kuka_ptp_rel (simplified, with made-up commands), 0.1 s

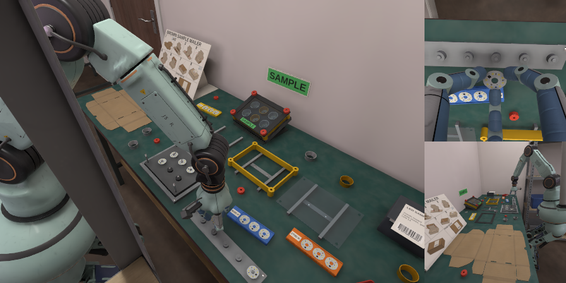R joints 33 28 110 9 33 -115, 366 -261 75, 1 -2 -100, 26 97 -1, 27, tips 0 -22 146, 18 10 146, -19 11 146. Torso joints 227. Base. Camera 204 -607 694, 32 69 -65, 89 -46 -4

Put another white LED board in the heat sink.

PTP_REL {A1 -2.25, A2 -2.09, A3 3.29, A4 0.50, A5 -1.65, A6 0.57}
GRIP(12.3)
